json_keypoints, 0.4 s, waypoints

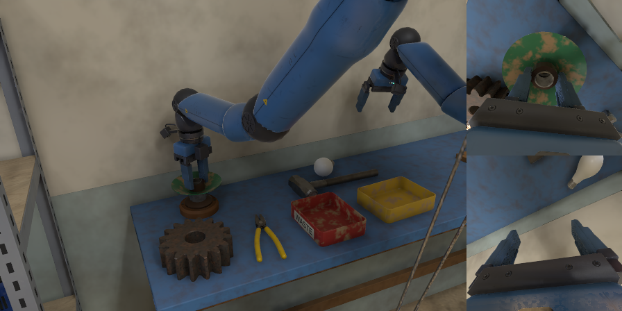R 615 -216 210, 42 0 -91, 24 96 11, 94. L 625 364 90, 0 0 -100, 46 -89 0, 45. Base. Camera -359 586 595, 87 -30 -40, -35 -93 -7
{"right": {"points": [564.1, -216.0, 318.7, 601.1, -270.8, 203.4, 628.3, -160.9, 216.3]}, "left": {"points": [625.7, 363.5, 209.6, 640.1, 334.9, 89.5, 610.4, 392.6, 89.7]}, "base": [0.0, 0.0, 0.000]}

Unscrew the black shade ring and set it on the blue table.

{"right": {"points": [564.3, -216.0, 318.6, 601.3, -270.8, 203.3, 628.5, -160.9, 216.2]}, "left": {"points": [625.9, 363.6, 204.2, 646.4, 345.7, 84.1, 604.5, 381.8, 84.3]}, "base": [0.0, 0.1, 0.000]}
